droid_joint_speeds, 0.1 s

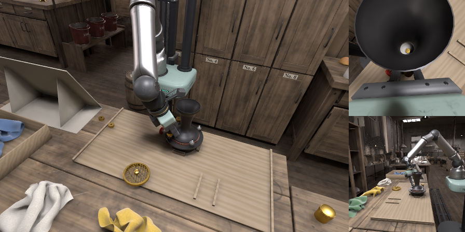R joints -17 38 9 96 23 58 55, 471 288 92, -32 32 -89, 71 71 0, 29. Torso joints 539. Camera 1011 461 610, -74 -24 -62, -36 93 6

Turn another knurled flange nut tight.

[0.15, 0.12, -0.07, -0.24, -0.07, 0.19, -0.13, 0.74, 0.000]
